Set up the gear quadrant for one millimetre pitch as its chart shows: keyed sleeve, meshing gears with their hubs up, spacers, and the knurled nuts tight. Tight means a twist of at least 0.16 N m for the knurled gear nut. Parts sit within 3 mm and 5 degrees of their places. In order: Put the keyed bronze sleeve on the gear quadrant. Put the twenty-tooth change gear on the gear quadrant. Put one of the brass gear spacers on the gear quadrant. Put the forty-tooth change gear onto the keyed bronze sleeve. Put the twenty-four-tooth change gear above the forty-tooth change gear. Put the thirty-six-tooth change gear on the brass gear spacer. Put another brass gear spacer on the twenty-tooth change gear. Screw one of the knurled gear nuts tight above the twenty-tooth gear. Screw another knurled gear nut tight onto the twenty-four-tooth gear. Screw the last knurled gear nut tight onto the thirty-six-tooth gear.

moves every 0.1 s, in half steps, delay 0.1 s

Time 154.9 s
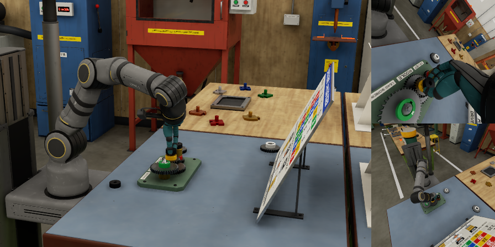C517 R492622585500600500511500599022t513523604i520557605m504557604e438576614

R500500502500522502500t502524491i498487497m500489496
R500500502500566500500t501521493i498490498m500490497
R500500502500610500500t501517495i498492498m500493498
R500500502500640500500t501514496i499493498m500494498
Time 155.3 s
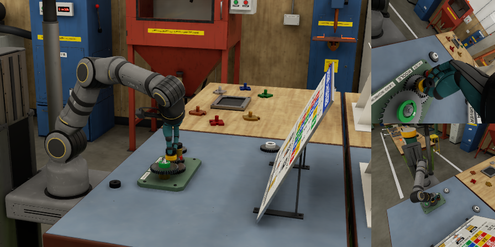C517 R492622585500600499522501598022t513523604i521557605m505557605e435575615

R500500500500652500500t501511497i499495499m500496499
R500500500500658498500t501510498i499496499
R500500500500658498500
R500500500500656498500t502513497i499494499
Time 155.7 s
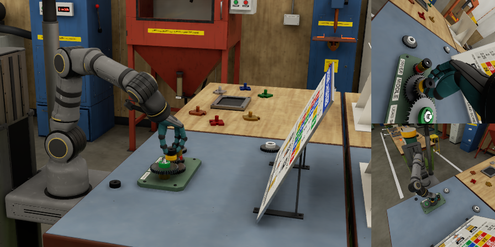C517 R492622586498600499585502553023t512522604i520557605m505557605e416569623

R500500500499652496500t503515496i499493498m500493498
R502500498497648495500
R502500498497646495500t503513496i498492498
R502500498496646497500t503514496i498491498m500492497
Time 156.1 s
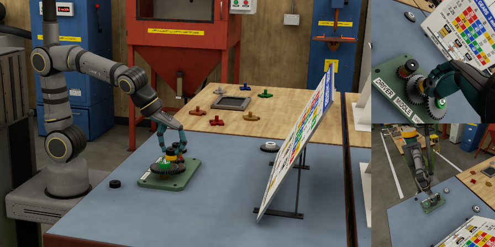C517 R492623586498600501596503472023t512523604i521558605m505558605e400569630

R502500498496648499500t503516495i498490498m500491497
R502500498494652499500t502517495m500490497
R502500498494656499500i498489497
R503500496494660499500
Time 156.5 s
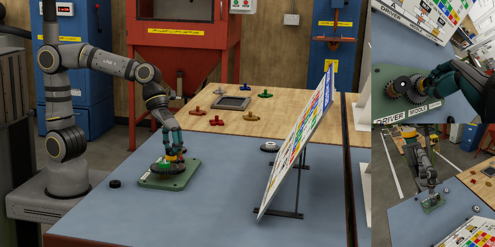C517 R492623586498600502547503412023t513523604i520558605m505558605e405569635

R501500496494660499500t501513497i499492498m500493498
R501500496496660501500t500505499i500497500m500498499
R500500498496644501500t500500499i500501500m500501500
R500500498497564504500t501500500i500502500m500502500
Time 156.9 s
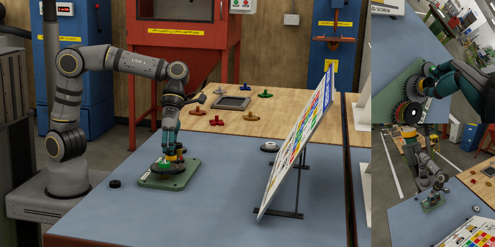C517 R492623586501600501463501407023t512522604i520558605m505557605e422570624

R498500498498470502500t501499500i500503500m500502500
R498500500500396502500t501499500i500503500m500503500
R498500500500362502500t501498500m500503500
R498500500500348502500m500501500
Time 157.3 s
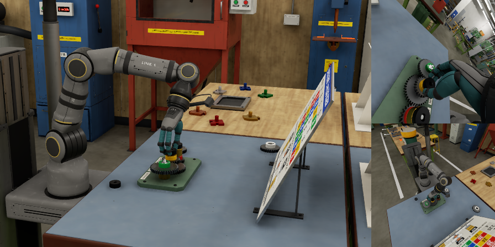C517 R492623586500600501455501410028t513520604i520561605m505560605e424570623

R498498500500344500500
R498498498500344498500t500499500
R500496498498346498500t500499500
R501494496499350496500t500498500m500501500
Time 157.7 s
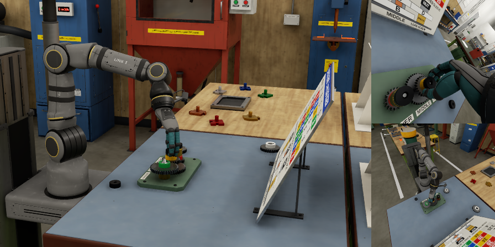C517 R492623586498600502537502407031t513518604i520562605m505561605e407569635

R501494494499354496500t500499500
R501496494501356496500
R503498494501354496500
R505498497501350494500
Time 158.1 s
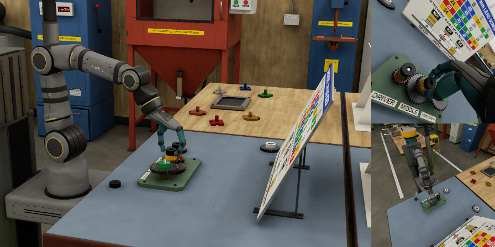C517 R491623586497600500593503463033t513517604i520562605m505562605e400569632

R505496497503344494500
R505494497503342494500
R504496499503340496500i500499500m500499500
R504498499503340496500t500505500i500495500m500495500
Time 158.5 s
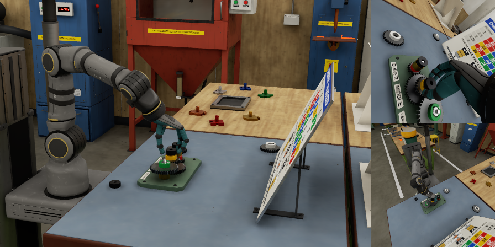C517 R492623586498600499590503543033t513517604i520562605m505562605e413569624

R504500501504342499500
R502500500504400501500i500495500m500495500
R500500500504494501500t500508498i499496499m500496499
R500500500502578500500t502524492i498489497m500490496
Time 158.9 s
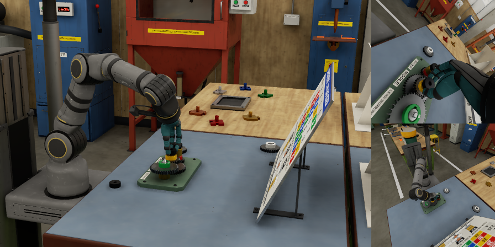C517 R492623585500600498531502595026t513520605i520558606m505558605e433574617

R498500500502628500500t503535484i497483494m500485493
R500500500502648500500t504531487i498485495m500486494
R500500500502656498500t504530488i498484495
R500500500500656498500t504526490i498486496m499487495
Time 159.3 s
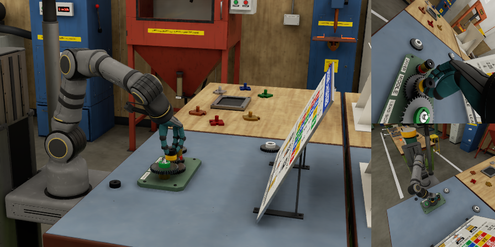C517 R492623585499600499574502567022t512523604i520557605m505557605e421570622

R500500500498654498500t503523492i498489497m499489496e387500550
R500500500498650498500t503517495i498492498m500492498
R502500500496648497500t503513496i499493498m500493498
R502500500496646497500t503510498i499494499m500495499
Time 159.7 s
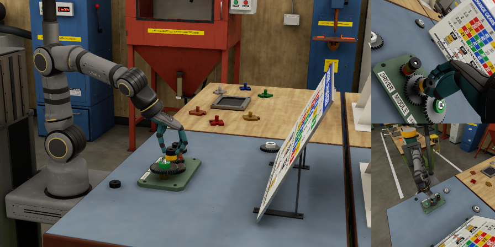C517 R492623586498600500599503488022t512523604i520557605m505557605e402569629

R502500500496646497500t503509498
R502500498496650497500m500494498
R502500498496654499500i499492498
R503500496494658499500
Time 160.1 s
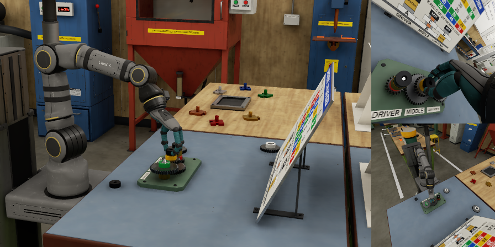C517 R492623586498600502561502421023t513523604i520558606m505558605e403569636

R503500496494660499500t502512497i498491498m500492498
R503498496494660501500t501508498i499494499m500495499
R500500498496660501500t500502500i500499500m500499500
R500500498496630501500t501500500i500501500m500501500
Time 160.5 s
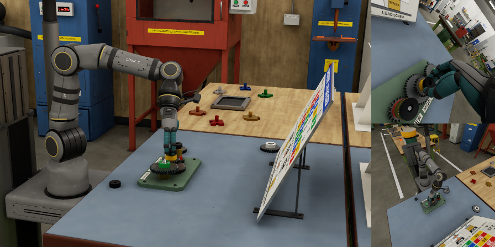C517 R492623586500600501479501402023t513522604i520557605m505557605e418569627

R500500498497544504500t501499500i500502500m500502500
R500500498499454504500t501499500i500503500m500503500
R498500500500388502500t501498500i500503500m500503500
R498500500500358500500t500497500i500503500m500503500
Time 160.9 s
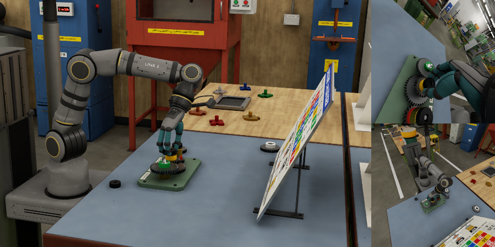C517 R493623586500600500444500417027t513520604i521559606m505560606e427571620

R498498500500348500500m500501500
R498498500500344500500
R498496498498346500500
R499496496498348498500
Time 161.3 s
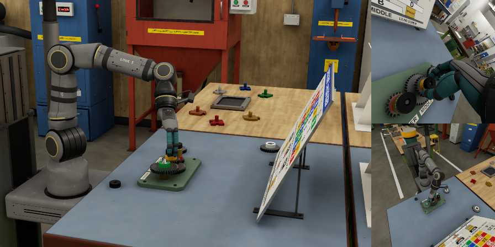C517 R492623586499600502520502402032t513518604i521562606m505562606e410568633

R501494496499350496500i499500500m501500500
R501496494499354496500
R501496494501354496500
R503498494501352496500
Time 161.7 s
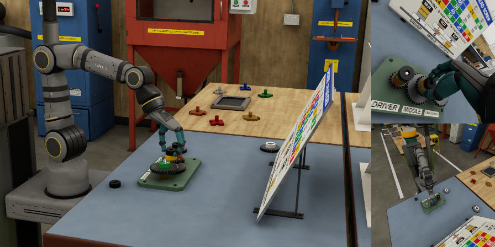C517 R492623586497600501586503449033t513517604i520562606m505562606e401569634

R505498497503348496500
R505496497503344494500
R506496499503342494500
R504496499503340494500t500502500i500497500m500497500
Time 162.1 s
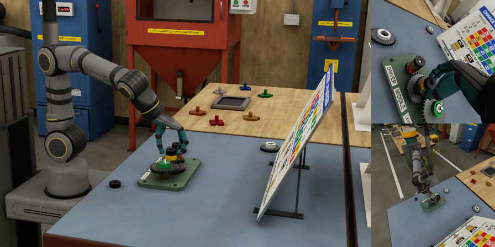C517 R491623586497600499596503527033t513517604i520562606m506562606e409568625

R504498499503340496500t500505500i500494500m500494500
R502498500504344499500i500494500
R502500500506380501500t500503499i500498499m500498499
R500500500506426503500t501513496i499494498m499494497
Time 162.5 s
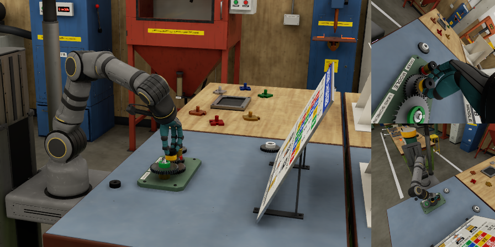C517 R492623585500600498541502591026t513520605i520558606m506558606e430573618

Rt502525491i499488496m499489495
Rt501523492m499490496
Rt501524491i499487496m500490496
R500500500500500500500t501525491m500489496
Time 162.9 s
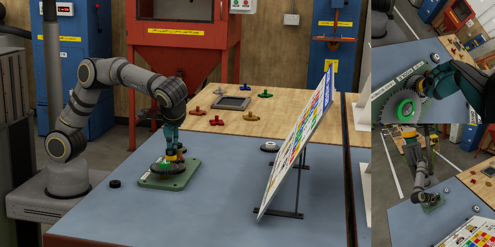C517 R492623585500600500511500599022t514522604i520557605m505556604e438576614

Rt502527490i498487496
Rt502525491
R500500500500504500500t501521493i498490497m500491497
R500500502500538500500t501517495i498492498m500493498
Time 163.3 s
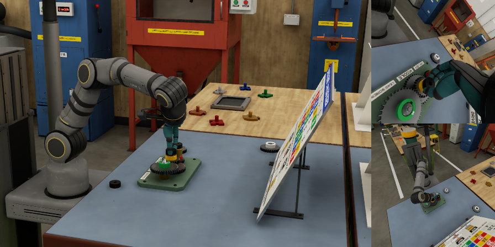C517 R492623585500600500511500599022t513522604i521557605m505556605e438576614

R500500502498586500500t500515496i498493498m500494498
R500500500498626500500t501514496m500495498
R500500500500646500500t501514496i499494498
R500500500500654498500
